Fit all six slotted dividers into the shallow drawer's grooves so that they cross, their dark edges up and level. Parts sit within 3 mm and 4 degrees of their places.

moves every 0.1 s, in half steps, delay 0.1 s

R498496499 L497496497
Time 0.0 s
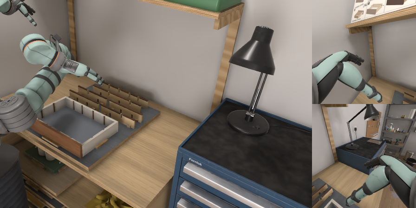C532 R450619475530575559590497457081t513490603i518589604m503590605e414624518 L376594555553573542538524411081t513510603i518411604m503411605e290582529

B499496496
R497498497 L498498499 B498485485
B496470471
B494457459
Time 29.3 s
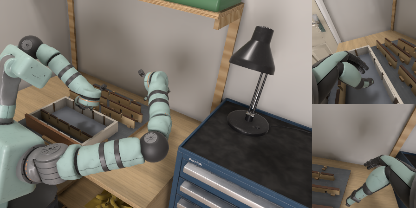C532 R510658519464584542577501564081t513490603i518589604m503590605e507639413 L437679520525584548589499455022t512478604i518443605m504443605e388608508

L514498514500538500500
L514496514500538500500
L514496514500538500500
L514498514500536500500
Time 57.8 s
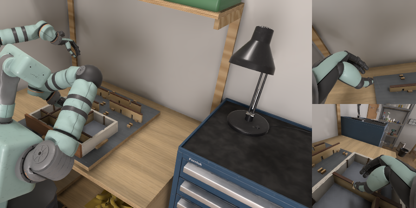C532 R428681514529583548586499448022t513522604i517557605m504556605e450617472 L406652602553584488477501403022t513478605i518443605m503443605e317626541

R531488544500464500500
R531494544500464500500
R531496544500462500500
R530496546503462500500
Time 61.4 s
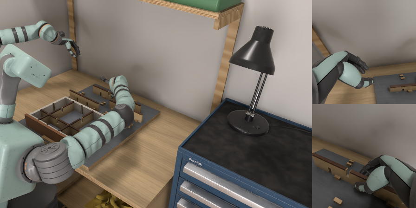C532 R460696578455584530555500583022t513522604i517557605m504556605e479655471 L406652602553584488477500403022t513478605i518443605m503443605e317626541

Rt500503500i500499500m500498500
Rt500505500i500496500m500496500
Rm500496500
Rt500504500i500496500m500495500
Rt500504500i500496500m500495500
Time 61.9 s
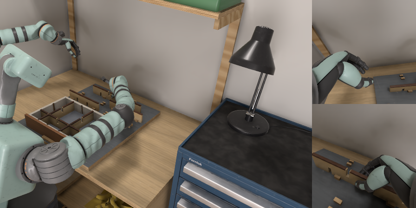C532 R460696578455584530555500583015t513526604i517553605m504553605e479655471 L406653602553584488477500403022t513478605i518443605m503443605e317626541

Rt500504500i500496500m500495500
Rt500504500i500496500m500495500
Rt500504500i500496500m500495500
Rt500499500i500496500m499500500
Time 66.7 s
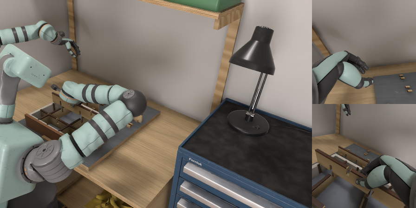C532 R422678522461588527550495587003t514531605i517547605m503546606e489627450 L406652602553584488477500403022t513478605i518443605m503443605e317626541

R500496497
hold
hold
R500500497503498500500
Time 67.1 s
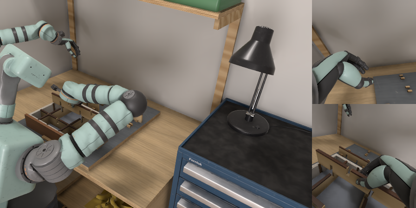C532 R422678522462588527549495587003t513531605i517547605m502546606e490627450 L406652602553584488477500403022t513478605i518443605m503443605e317626541

R500504497
R501506496
R501506496
R500508497
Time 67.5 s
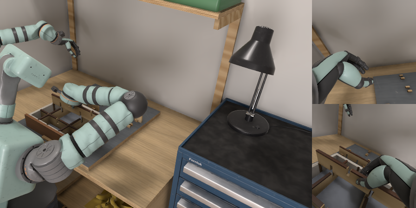C532 R422680522461588528548494588003t513531605i517547605m502546606e490628450 L406652602553584488477500403022t513478605i518443605m503443605e317626541

R500510497
R500508497502500501500
R498506499
R500506497502500501500
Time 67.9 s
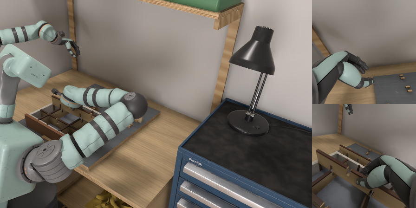C532 R422682522461588528548493588003t513531605i517547605m502546606e490629451 L406652602553584488477500403022t513478605i518443605m503443605e317626541

R503506497
R503506497502500501500
R500504497
R500500497t499513495m502492495
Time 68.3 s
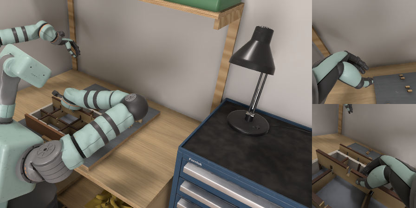C532 R422684522460587529548493588003t513531605i517547605m502546606e491631451 L406652602553584488477500403022t513478605i518443605m503443605e317626541

hold
hold
R501504496500500503500t500519493i500490496m500491495
R503510497502500504500t500521492i499489496
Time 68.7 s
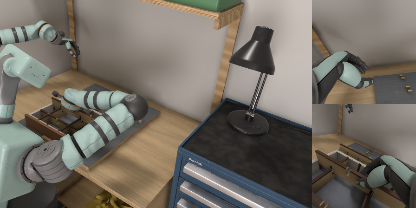C532 R422685522460587529548493588003t513530605i517546605m505545605e491631452 L406652602553584488477500403022t513478605i518443605m503443605e317626541

R501512498
R500512497i499489495
R500512497
R501514496
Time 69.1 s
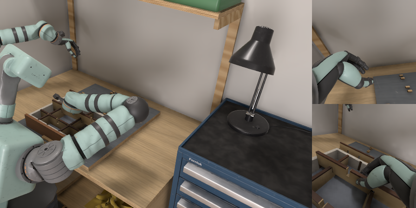C532 R422688522459586529548493588003t513531605i517546605m504545605e492634452 L406653602553584488477500403022t513478605i518443605m503443605e317626541

R501516496
R500518497
R500516497
R500514497
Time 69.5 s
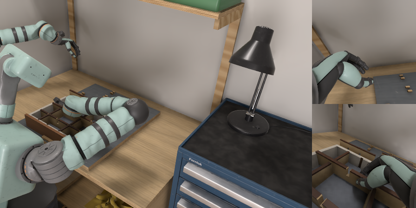C532 R422692522459586529548493588003t513531605i517546605m504545605e492637453 L406652602553584488477500403022t513478605i518443605m503443605e317626541

R500508497
R500506497t500516494i500492497m500493496
Rt500505498i500497499m500498499
Rt500499500i500501500m500501500
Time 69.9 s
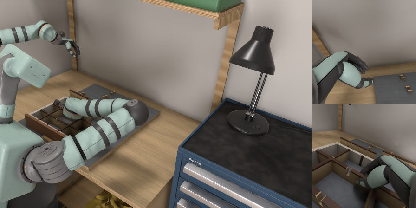C532 R422694522459586529548493588003t513531605i518547605m504546605e492639454 L406652602553584488477500403022t513478605i518443605m503443605e317626541

Rm500501500
Rt500498500i500502500m500502500
Rt500498500i500502500m500502500
Rt500495500i500506500m500506500
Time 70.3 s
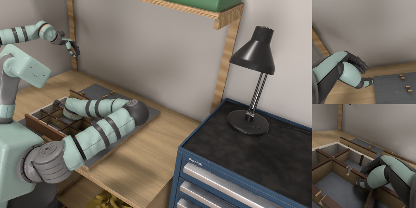C532 R422695522459586529548493588008t513528605i518549605m504548605e492639454 L406653602553584488477500403022t513478605i518443605m503443605e317626541

Rt499493500i500508500m500508500
Ri500506500
Rt500497499m499504500
hold
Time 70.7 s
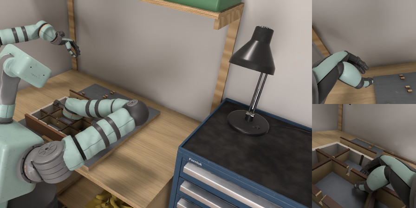C532 R422695522459586529548493588021t513522605i518556605m504555605e492639454 L406652602553584488477500403022t513478605i518443605m503443605e317626541

hold
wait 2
R501474496
R504450498
R517434504
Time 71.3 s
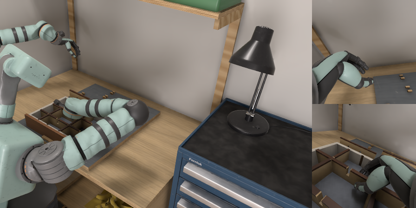C532 R422693522459586529548493588022t513522604i518556605m503556605e492638453 L406653602553584488477500403022t513478605i518443605m503443605e317626541

R534430513499500502500e511464465
R560448525499502502500
R584472534499504502500
R596488538497504503500
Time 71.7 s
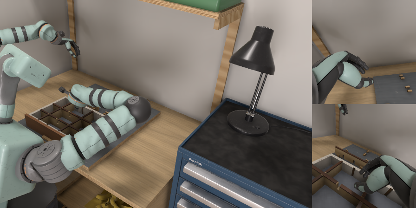C532 R430680525458586529548494587022t513522604i518556605m503556605e494631446 L406652602554584488477500403022t513478605i518443605m503443605e317626541

R598496538497504503500
R596498538499506502500
R594496537499506502500
R594498537499504502500
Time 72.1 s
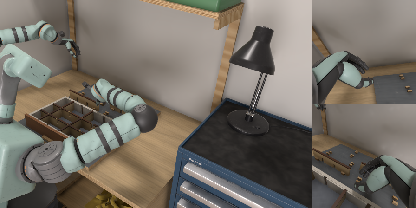C532 R448679533457586528551497586023t513522604i518556605m503556605e499634439 L407653602553584488477500403022t513478605i518443605m503443605e317626541

R594500537499504502500
R587510534499504502500
R574518530500504500500
R554524522500504500500
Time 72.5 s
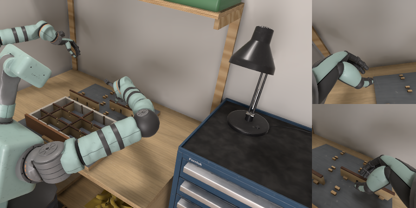C532 R471680542456586528554500584023t513522604i518556605m503556605e501638439 L407652602553584488477500403022t513478605i518443605m503443605e317626541

R537522512
R517514504
hold
hold
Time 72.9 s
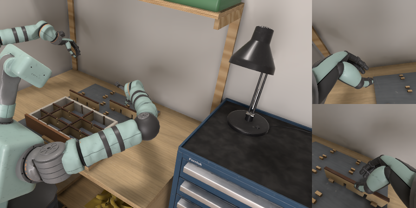C532 R480685546457586528555500584023t513522604i518556605m503556605e501642440 L407652602553584488477500403022t513478605i518443605m503443605e317626541

R498496499
hold
R498500499
R494514500
